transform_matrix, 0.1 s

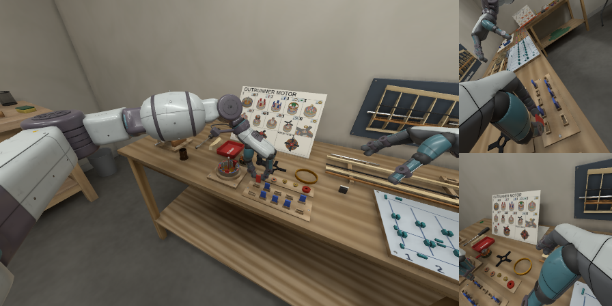R 773 -146 177, -18 65 -74, 97 26 -1, 119, tips 21 -14 152, 30 130 154, 6 130 155. L 704 166 56, 1 -8 -100, -7 99 -8, 4, tips 22 -40 153, 24 -73 154, 9 -54 79. Base. Head 29 32. Camera 253 43 437, 74 40 -54, 48 -88 0
right matrix: -0.181 0.967 -0.181 0.773 0.714 0.255 0.651 -0.146 0.676 -0.011 -0.737 0.177; gripper: 0.119; thumb: 0.021 -0.014 0.152; index: 0.030 0.130 0.154; middle: 0.006 0.130 0.155
left matrix: -0.998 -0.065 0.007 0.704 -0.066 0.995 -0.078 0.166 -0.002 -0.078 -0.997 0.056; gripper: 0.004; thumb: 0.022 -0.040 0.153; index: 0.024 -0.073 0.154; middle: 0.009 -0.054 0.079
base: 0.000 0.000 0.000
head: 0.498 0.567

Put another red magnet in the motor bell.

right matrix: -0.181 0.967 -0.181 0.773 0.715 0.255 0.651 -0.146 0.676 -0.011 -0.737 0.177
left matrix: -0.998 -0.065 0.005 0.703 -0.065 0.995 -0.073 0.170 0.000 -0.073 -0.997 0.056; gripper: 0.000; thumb: 0.023 -0.046 0.151; index: 0.025 -0.068 0.153; middle: 0.009 -0.056 0.079
head: 0.496 0.567
